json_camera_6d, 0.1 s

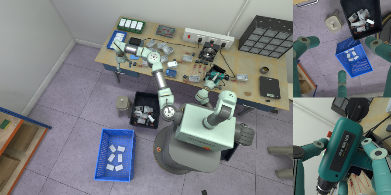R 581 -178 1252, 64 -70 31, 2 42 91, 65, tips 0 -35 148, 32 20 155, -40 27 149. L -194 -266 1268, 3 41 91, 100 1 -3, 88, tips 0 52 147, 45 -26 147, -45 -26 147. Base. Camera 1275, -2 -41 -91
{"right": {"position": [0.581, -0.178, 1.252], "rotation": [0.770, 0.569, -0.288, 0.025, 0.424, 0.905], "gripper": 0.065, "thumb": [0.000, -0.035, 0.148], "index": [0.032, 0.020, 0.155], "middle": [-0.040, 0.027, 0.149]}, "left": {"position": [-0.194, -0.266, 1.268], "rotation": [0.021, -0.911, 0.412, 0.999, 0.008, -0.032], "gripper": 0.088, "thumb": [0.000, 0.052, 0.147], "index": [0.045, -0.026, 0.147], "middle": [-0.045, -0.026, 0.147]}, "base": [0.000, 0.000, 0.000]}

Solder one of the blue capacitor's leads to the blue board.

{"right": {"position": [0.582, -0.169, 1.271], "rotation": [0.771, 0.568, -0.288, 0.024, 0.426, 0.904], "gripper": 0.050, "thumb": [0.000, -0.030, 0.147], "index": [0.031, 0.012, 0.154], "middle": [-0.039, 0.021, 0.149]}, "left": {"position": [-0.195, -0.266, 1.268], "rotation": [0.021, -0.911, 0.412, 0.999, 0.008, -0.032], "gripper": 0.089, "thumb": [0.000, 0.052, 0.147], "index": [0.045, -0.026, 0.147], "middle": [-0.045, -0.026, 0.147]}, "base": [0.000, 0.000, 0.000]}
